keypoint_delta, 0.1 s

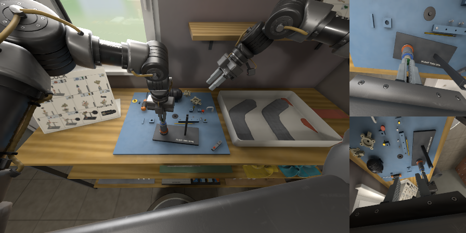R 162 302 446, -56 83 -3, 5 0 -100, 38. L -58 433 359, -1 100 0, 99 1 -13, 7. Base. Head -9 50. Camera 1401, 0 76 65, 100 0 0

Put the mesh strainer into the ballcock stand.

R500500500 L500505500496501501505501500 B500500500
